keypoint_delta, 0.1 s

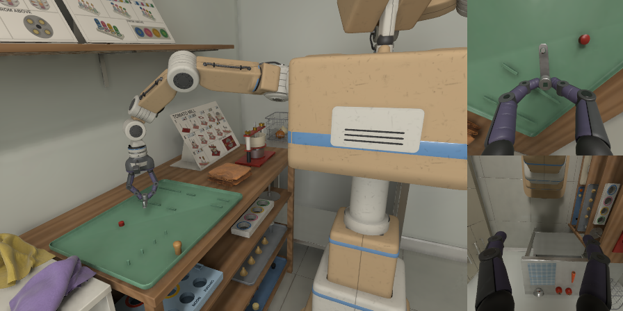R 497 189 1027, 0 100 0, -88 0 47, 126, tips 0 -74 146, 0 74 147. L -332 446 915, 0 100 -1, -97 0 -22, 12, tips 0 15 145, 0 -14 146. Base. Camera 518, -2 33 94, 100 5 0

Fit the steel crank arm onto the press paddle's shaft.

R501500501i500500500 L501499501512500502487500497t500477488i500534480 B539508500
